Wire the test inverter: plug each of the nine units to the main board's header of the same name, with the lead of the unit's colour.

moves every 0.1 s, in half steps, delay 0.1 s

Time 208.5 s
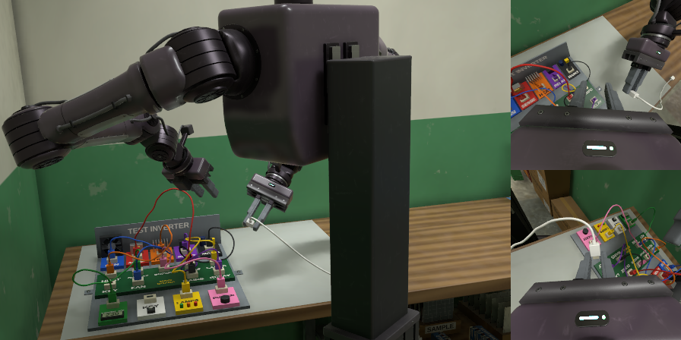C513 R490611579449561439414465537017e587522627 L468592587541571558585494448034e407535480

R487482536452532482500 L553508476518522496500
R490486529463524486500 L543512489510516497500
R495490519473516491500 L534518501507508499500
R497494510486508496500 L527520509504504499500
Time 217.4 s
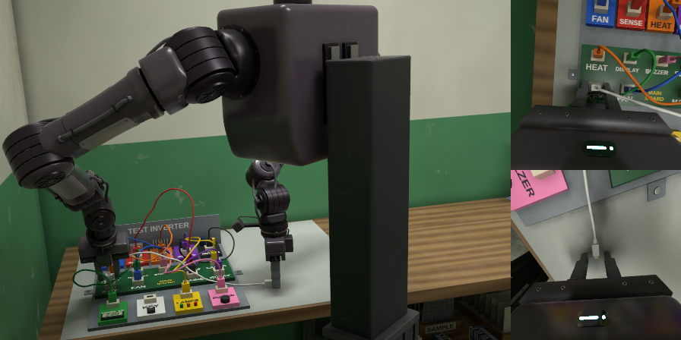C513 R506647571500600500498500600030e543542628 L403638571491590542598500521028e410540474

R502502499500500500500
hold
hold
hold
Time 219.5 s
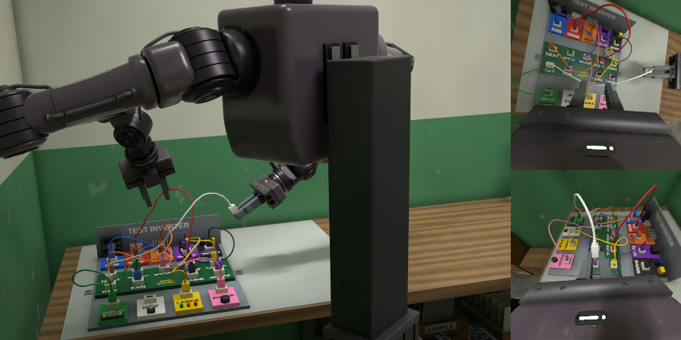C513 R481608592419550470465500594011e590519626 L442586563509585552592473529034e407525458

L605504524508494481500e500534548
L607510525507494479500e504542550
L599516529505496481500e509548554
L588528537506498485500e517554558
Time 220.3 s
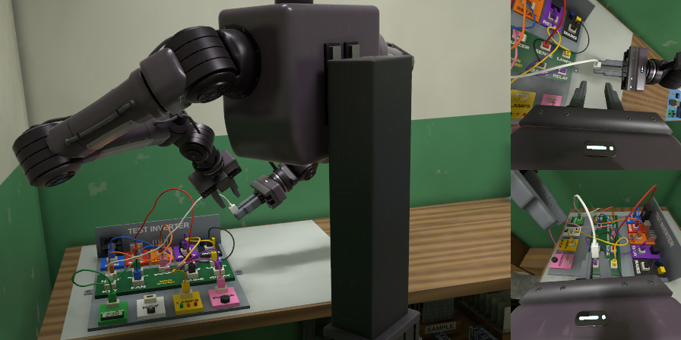C513 R481608592419550470465500594011e589519626 L480595579525577559581450531034e411543481

L495524539
L494518535
L499510524
L499504508
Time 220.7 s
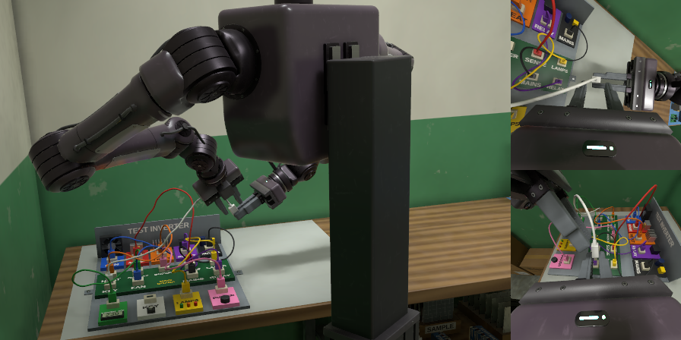C513 R481608592419550470465500594011e589519626 L480601589525577559581450531034e414546488

hold
hold
hold
L500498497
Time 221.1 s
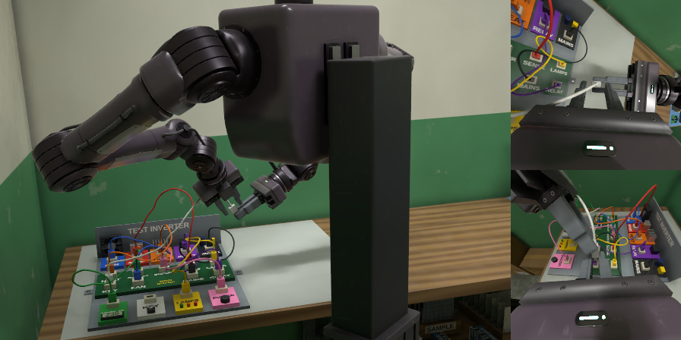C513 R481608592419550470465500594011e589519626 L480602591525577559581450531034e415547489

hold
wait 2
R499498496 L499498496
hold
hold
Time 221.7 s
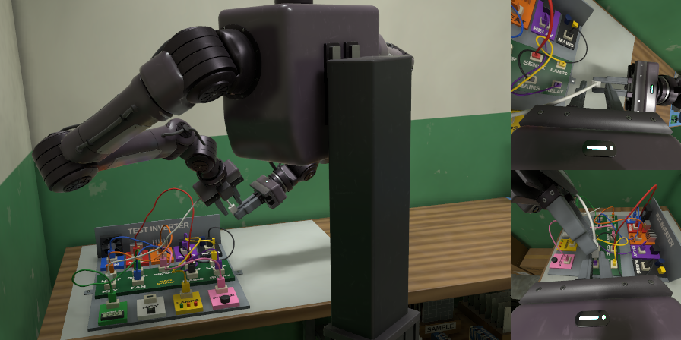C513 R481608592419550470465500594011e589519626 L480602590525577559581450531034e415547489

hold
L501504502499502498500
L502508506498502497466
L501506504
hold
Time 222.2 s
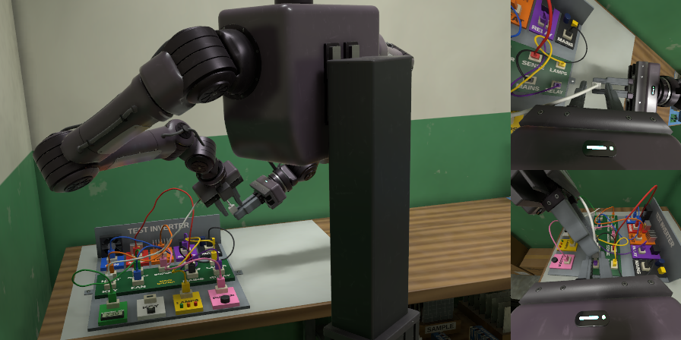C513 R481608592419550470465500594011e589519626 L480603591526577558581450530034e415547490

hold
hold
hold
R500498497500500500519
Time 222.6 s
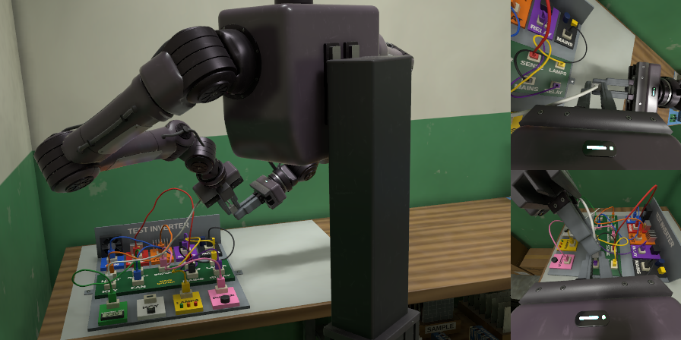C513 R481608591419550470465500594011e589519626 L480603592526577558581449530017e415547491

hold
hold
hold
hold
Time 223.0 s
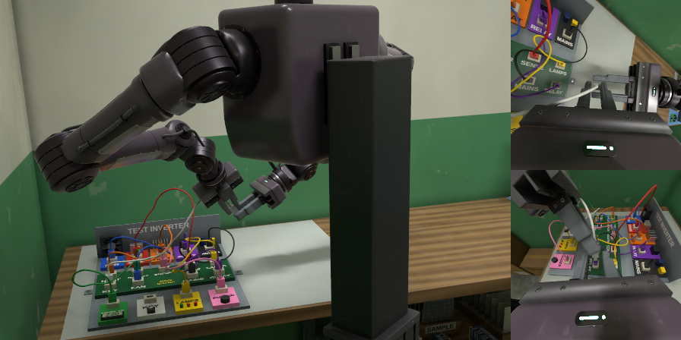C513 R481608592419550470465500594030e589519626 L480603592526577558581449531017e415547491

hold
R503498498 L499496496
R518490504 L492486483498502501500
R535480508500500497500 L481474469498502504500
R554474511506498488500 L460474453499502511500
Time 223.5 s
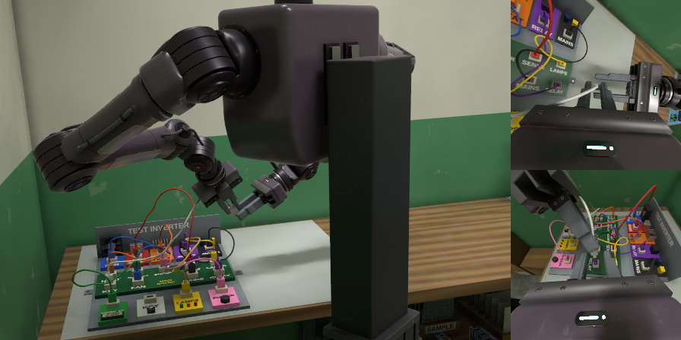C513 R483607592419550470465500594030e591518625 L479602591526577558581450530017e414546490

R570472508510498477540 L440482440496504518500e473460453
R571474503512496470540 L427486433496504521500e475454446
R558478500514496466540 L421490430496506524500e480456439
R522486493512496470540 L420500431494506525500
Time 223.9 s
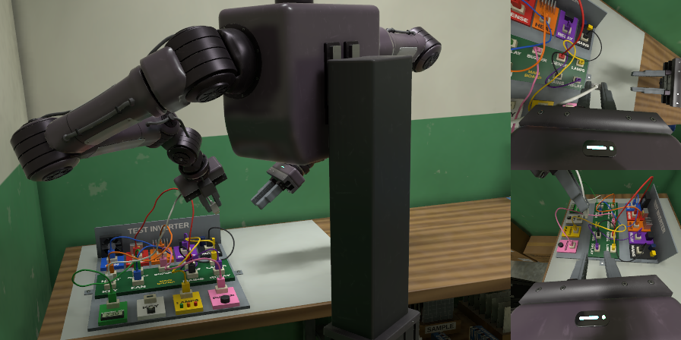C513 R497601595428563472464500593030e605508615 L467597579518581556587461529017e409538479

R489494486508496478540 L421512435493506523500
R484500490503498488540 L425528437493506523500
R493500495502500496540 L428538437493506523500
R502498496502500499540 L432542436493506523500
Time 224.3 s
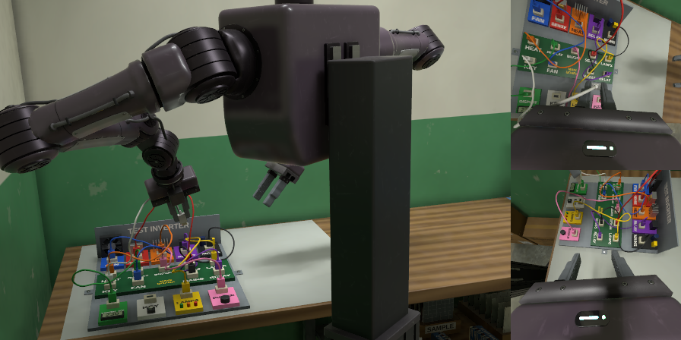C513 R498600593440576475461500592065e604508616 L449600564505586551594479526017e408532464

R503498495500500500540 L436544438493504523500
L448550450495504519500
L461556467497504512500e508498478
L477560480498502507500
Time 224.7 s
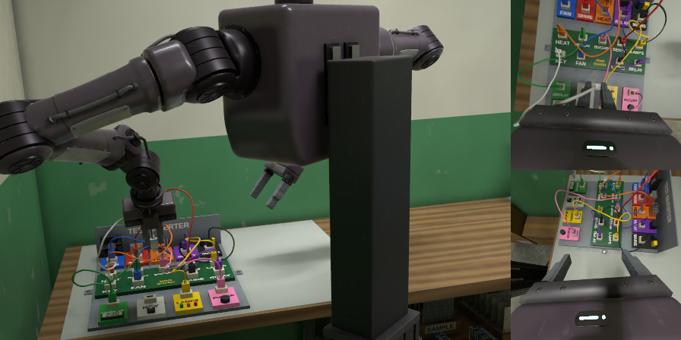C513 R498600593441577476462500592104e604508616 L435610552493588547597496523017e411529451

R500498500 L488560491498500504500
R502498499 L499560496
L502558496
L500550497
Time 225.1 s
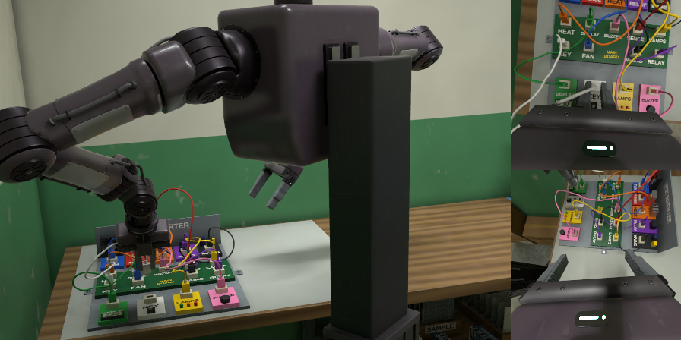C513 R498600593441577475462500592110e604509616 L432625549490589545598500522017e412533451

L502542499
L502524499
hold
L500498497
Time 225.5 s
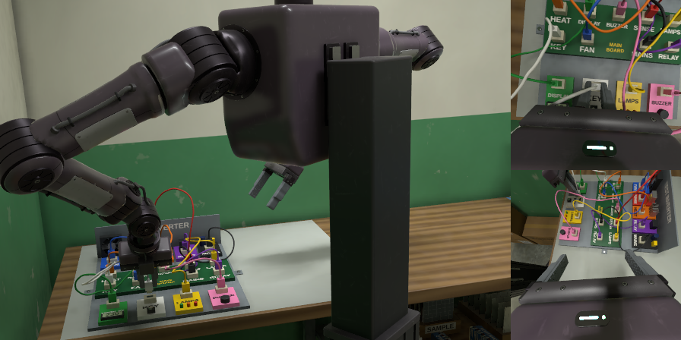C513 R498600593441577475462500592110e604509616 L432634549490588545598500522017e413537453

hold
hold
hold
L502506499501500502500
L500512497
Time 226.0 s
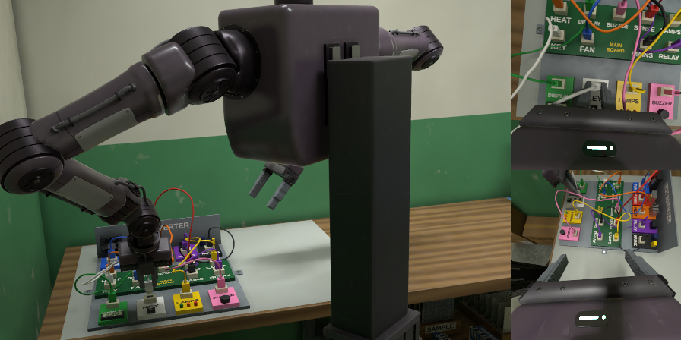C513 R498600593441577475462500592110e604509616 L432634549490588546598500522017e413537453

L502512496
L503510498
L502512496
L500514497
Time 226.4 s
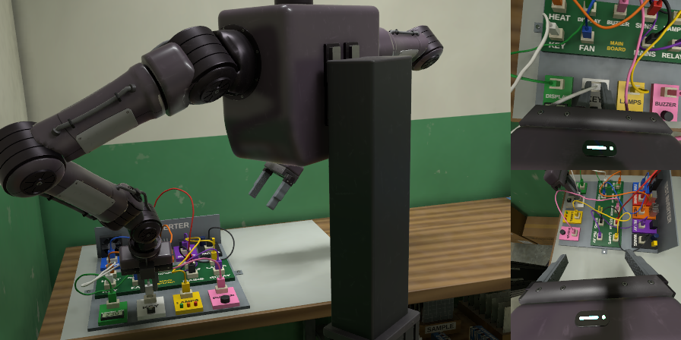C513 R498600593441577475462500592110e604509616 L432636549489588546598501522017e413538453

L500518497
L500522497
L500526497e499506511
L500530497e498508514
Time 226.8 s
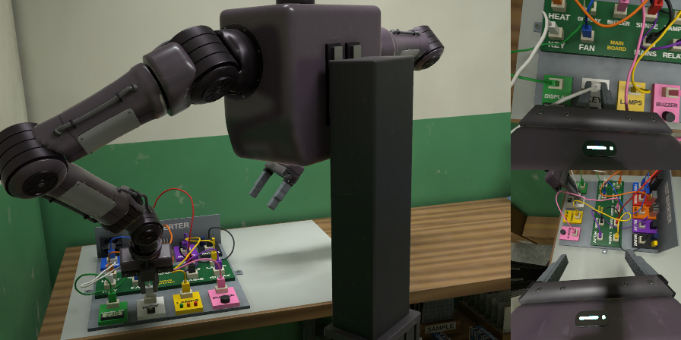C513 R498600593441577475462500592110e604509616 L432637549489588547597501522017e414539453

hold
hold
L499514496
L499504496
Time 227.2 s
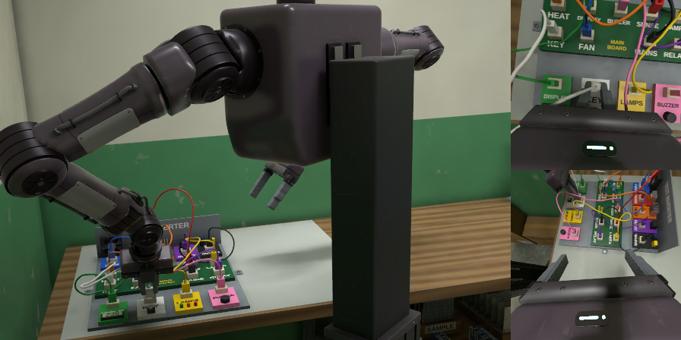C513 R498600593441577475462500592110e604509616 L432638549489587547597501522017e413538454

L500502497
hold
hold
hold
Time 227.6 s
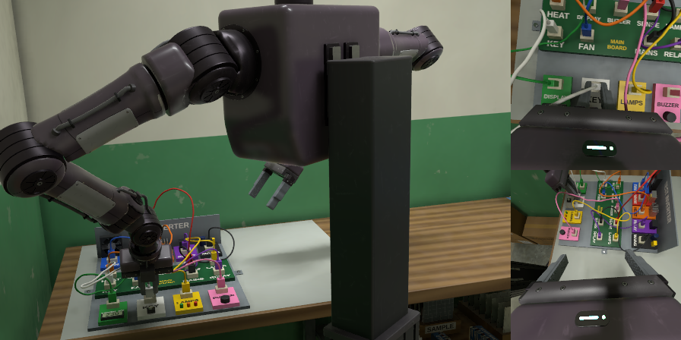C513 R498600593441577475462500592110e604509616 L432638549489588546598500522017e413538454

hold
L500500497500500500511
hold
hold
hold
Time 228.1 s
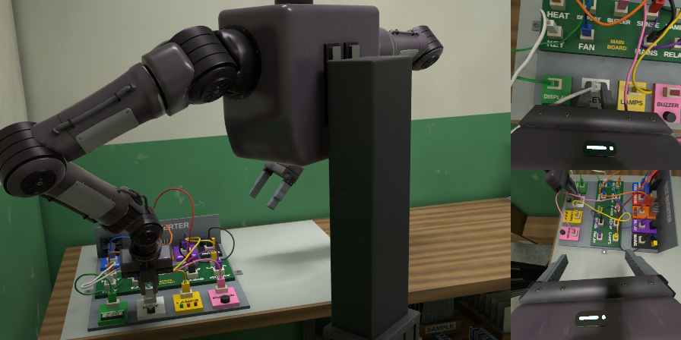C513 R498600593441577475462500592110e604508616 L432638549489588546598500522017e413538454

hold
hold
L502496499
L504482492
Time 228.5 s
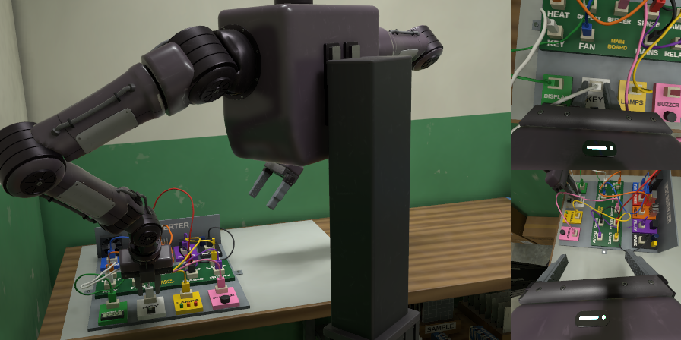C513 R498600593441577475462500592110e604508616 L432638549489588546598500522028e413538454

L505462481500500500532
L506442475
L507426477
L505416481
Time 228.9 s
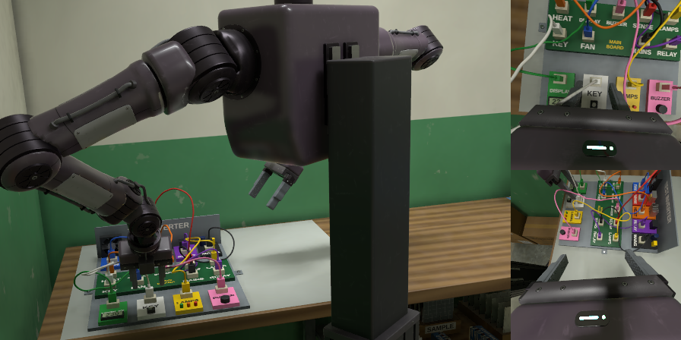C513 R498600593441577475462500592110e604508616 L432630546489588546598500522056e413534449

L502412486
L500412500e492462493
L500418516
L494440535
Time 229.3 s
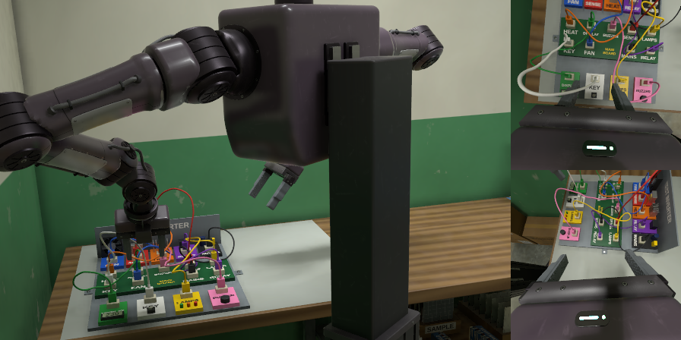C513 R498600593441577475462500592110e604508616 L433611543489588546598500522060e413525443

L492466547499500498540
L492492545499500498540
L496508534500500500540
L498508517501500502540
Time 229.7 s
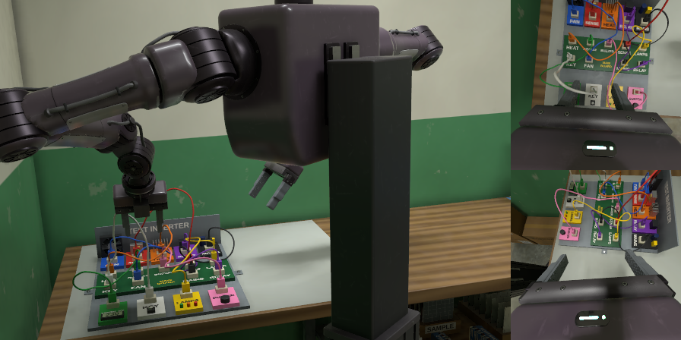C513 R498600593441577475462500592110e604508616 L431602552490588546598500522065e409525452

L501502502500500500531
hold
hold
hold
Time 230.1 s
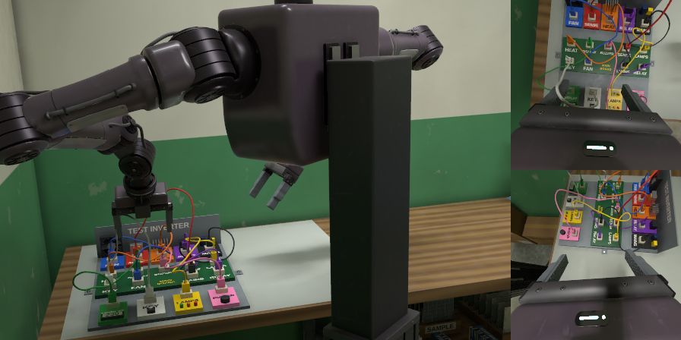C513 R498600593441577475462500592110e604508616 L431603555490588545598500522100e409526455

hold
hold
hold
hold
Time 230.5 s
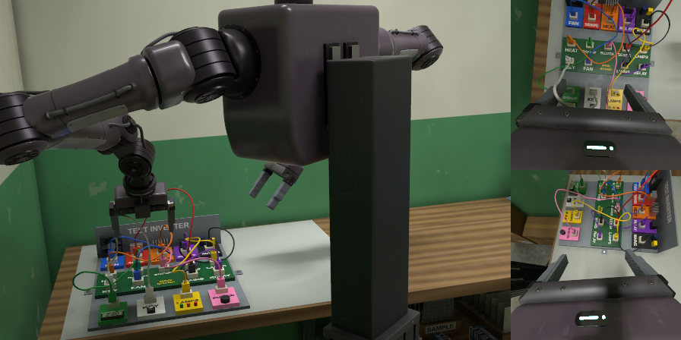C513 R498600593441577475462500592110e604508616 L431603555490588545598500522110e409526455

L501476494
L503450490
L504432489
L503424488
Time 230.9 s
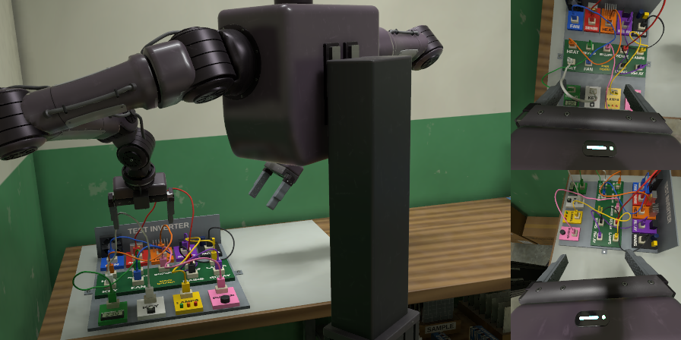C513 R498600593441577475462500592110e604508616 L431596554490588546598500522110e408524454

L503432488
L503450490
L501474494
hold
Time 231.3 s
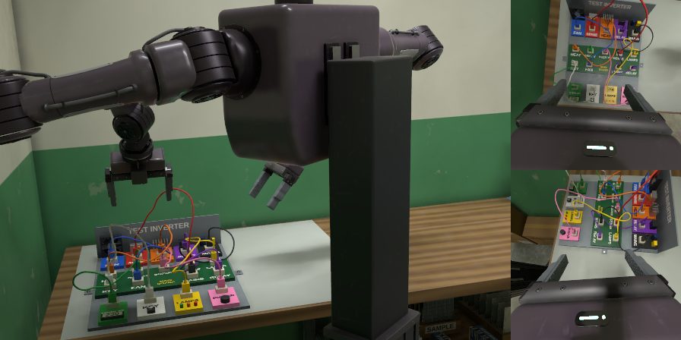C513 R498600593441577475462500592110e604508616 L432583552490588546598500522110e407519453

hold
hold
hold
L503500498
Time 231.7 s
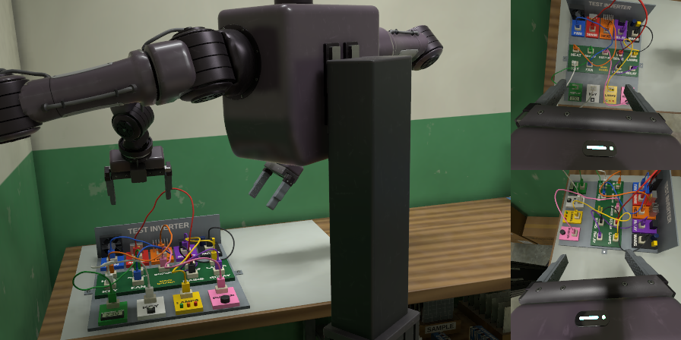C513 R498600593441577475462500592110e604508616 L431583552490588546598500522110e407519453

hold
hold
L502498499
hold
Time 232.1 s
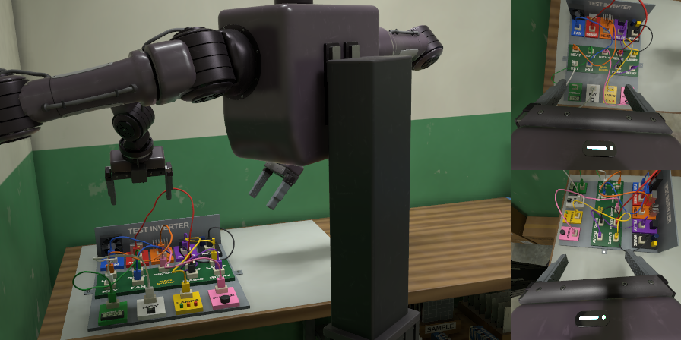C513 R498600593441577475462500592110e604508616 L432583552490588545598500522110e407519453

hold
hold
hold
hold
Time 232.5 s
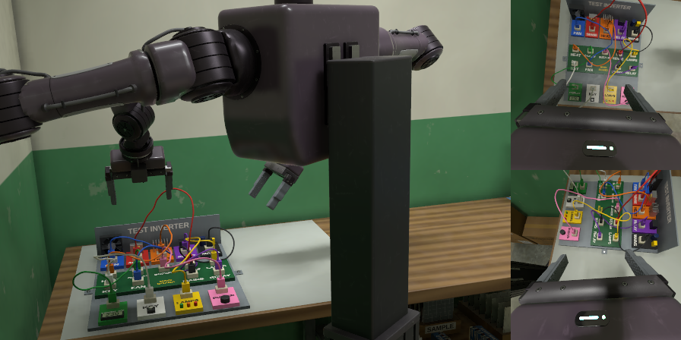C513 R498600593441577475462500592110e604508616 L432583552490588545598500522110e407519453

hold
hold
hold
hold
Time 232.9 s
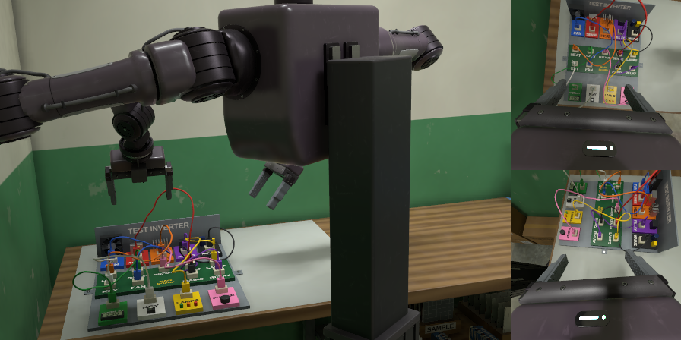C513 R498600593441577475462500592110e604508616 L432583552490588546598500522110e407519453

hold
hold
hold
hold
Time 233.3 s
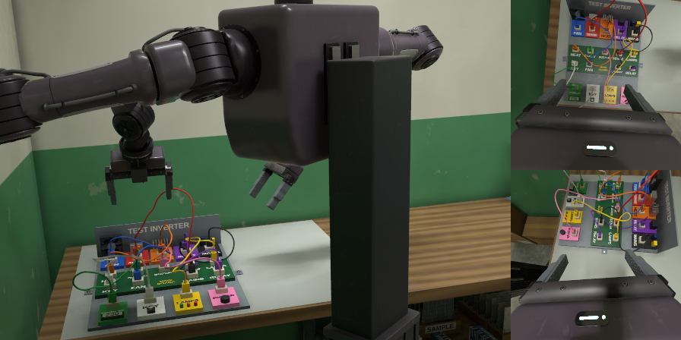C513 R498600593441577475462500592110e604508616 L432583552490588546598500522110e407519453

done
